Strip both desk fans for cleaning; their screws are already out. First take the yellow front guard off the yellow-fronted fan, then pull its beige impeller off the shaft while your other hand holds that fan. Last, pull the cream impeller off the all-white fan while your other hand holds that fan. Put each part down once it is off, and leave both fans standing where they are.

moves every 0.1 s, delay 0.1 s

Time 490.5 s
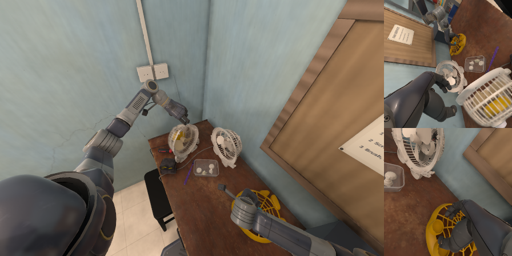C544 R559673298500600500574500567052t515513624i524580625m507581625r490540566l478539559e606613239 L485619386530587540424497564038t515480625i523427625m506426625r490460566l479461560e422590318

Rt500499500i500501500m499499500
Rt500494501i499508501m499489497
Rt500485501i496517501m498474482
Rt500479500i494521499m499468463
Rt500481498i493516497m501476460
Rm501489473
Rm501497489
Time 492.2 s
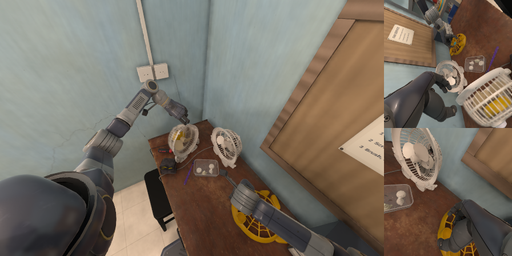C544 R551664308481598507579511561037t515511624i515583625m506543575r490540566l478539559e602617240 L485619386530587540424497564038t515480625i523427625m506426625r490460566l479461560e422590318

R482497525506507515500t501510499i501489499m500500498r500500499l500500499e486510503
R482496525506507515500t500499500i500497500m500500499r500500501l500500501e486509504
R482496525506507515500t500502500i500498500e486508505
R482497525506507515500t501511498i501488498r500500499l501500500e487507505
R482497525506506515500t502529492i503472491m500500497r500500497l501500497
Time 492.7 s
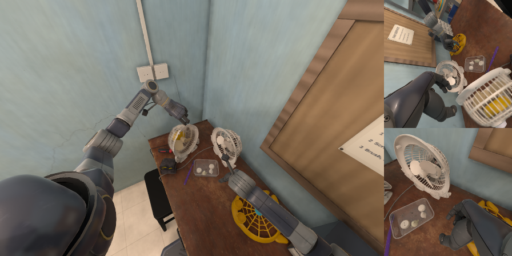C544 R540662324456587521581528552024t515519624i516573625m506543573r490540566l478539560e594622242 L485619386530587540423497564038t515480625i523427625m506426625r490460566l479461560e422590318

R481497525506506515500t500504500i500497500m500500501r500500499l501500500
R481497525506507514500t499489503i498513503r500500501l500500501
R481497524506507515500e489503510
R482497525506507515500
R482497525506507515500t500497500
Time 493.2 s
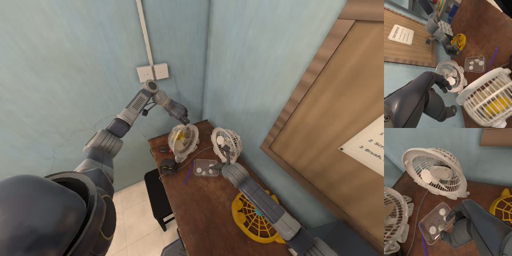C544 R528660339437569536576546546017t515524624i515570625m506543574r490540566l479539559e587625246 L485619386530587540423497564038t515480625i523427625m506426625r490460566l479461560e422590318

R481498525506507515500
R481498525506507515500
R481497524505507515500e489498514
R481497524505507515500e489497515
R481497525506507514500e487498515
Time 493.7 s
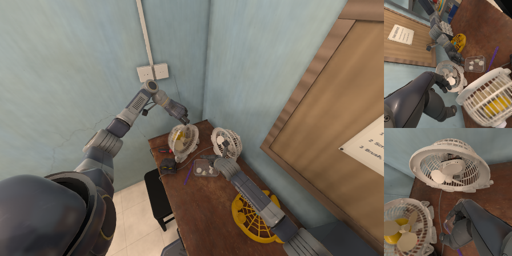C544 R517658354426544551566562542021t515522624i515572625m506543574r490540566l479539560e580626252 L485619386530587540423497564038t515480625i523427625m506426625r490460566l479461560e422590318

R480498525506507514500
R480499526506507514500 L501502499
R479500526505506513500 L501509499500501500500
R479504523504504510500e472499514 L502514500500502500500
R480508520e468499512 L502515500
